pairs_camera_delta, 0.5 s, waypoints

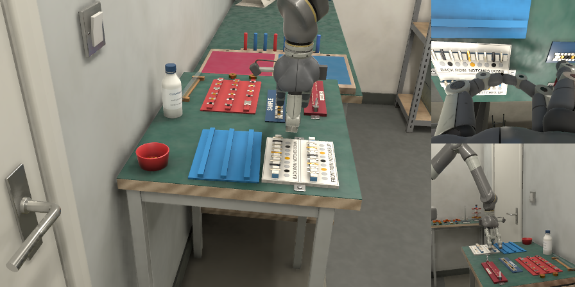R 178 -44 1060, 1 84 54, 16 -53 83, 0, tips 0 -13 158, 30 111 168, 0 8 160, -30 111 167. Base. Camera 536, -1 -87 -49

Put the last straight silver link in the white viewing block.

position x=+48 y=+23 z=+2 rotation rx=-0.8 ry=-0.1 rz=-0.1 grip=+1 thumb thumb_x=+0 thumb_y=+2 thumb_z=-1 index index_x=+0 index_y=+0 index_z=+0 middle middle_x=+0 middle_y=-3 middle_z=-2 ring ring_x=+0 ring_y=+1 ring_z=+0 | base forward=+0 left=+0 turn_left=+0.0
